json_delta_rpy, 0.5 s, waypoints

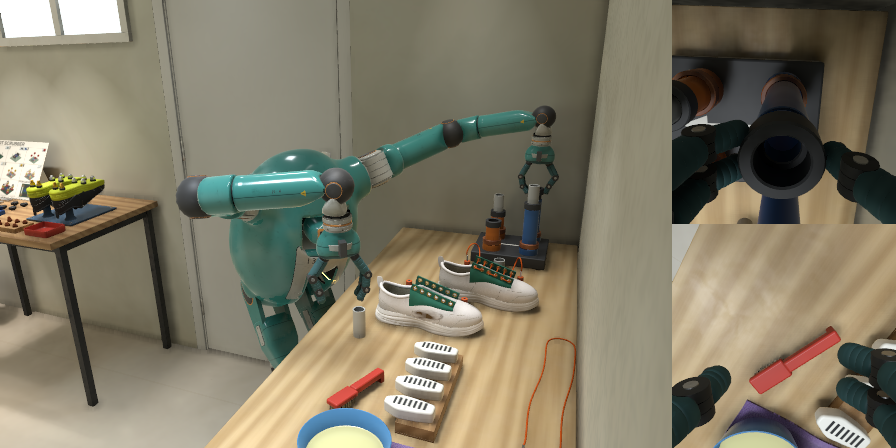R 541 -237 205, 0 1 -100, 39 92 1, 64, tips 0 -41 146, 12 40 147, -12 40 147. L 361 695 225, -1 1 -100, 87 50 -1, 42, tips 0 30 145, 12 -29 146, -12 -29 147. Base. Camera 1370 -827 710, -77 54 -32, 58 81 -3

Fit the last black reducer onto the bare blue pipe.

{"right": {"position": {"x": -0.1, "y": -0.1, "z": 0.0}, "thumb": {"thumb_x": 0.0, "thumb_y": -0.3, "thumb_z": 0.0}, "index": {"index_x": 0.0, "index_y": 0.4, "index_z": 0.0}, "middle": {"middle_x": 0.0, "middle_y": 0.4, "middle_z": 0.0}}, "left": {"position": {"x": 0.0, "y": 0.1, "z": -19.3}, "rotation": {"roll": 0.0, "pitch": -0.1, "yaw": 0.0}, "grip": 0.22, "thumb": {"thumb_x": 0.0, "thumb_y": -13.4, "thumb_z": -3.6}, "index": {"index_x": 0.0, "index_y": 9.9, "index_z": -2.0}, "middle": {"middle_x": 0.0, "middle_y": 11.1, "middle_z": -2.2}}, "base": {"forward": 0.0, "left": 0.1, "turn_left": 0.0}}
